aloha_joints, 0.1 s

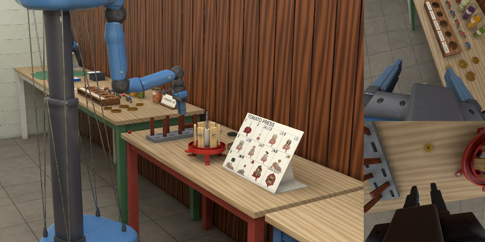R joints 34 -4 108 1 -97 -8, 380 -414 966, 11 -6 -99, -44 -90 0, 28. L joints 38 8 129 0 -95 0, 460 513 1195, 53 41 -74, 62 -79 0, 94. Torso joints 845. Base. Camera -2069 -2100 1673, 80 55 -25, 57 -82 0
[0.661, 0.142, 2.244, -0.004, -1.654, 0.000, 1.00, 0.593, -0.062, 1.879, 0.014, -1.690, -0.136, 0.30, 0.845, 0.000, 0.000, 0.000]

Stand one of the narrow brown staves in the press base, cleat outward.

[0.662, 0.143, 2.243, -0.002, -1.654, -0.001, 1.00, 0.394, -0.122, 1.902, -0.012, -1.601, 0.050, 0.30, 0.845, 0.000, 0.000, 0.000]
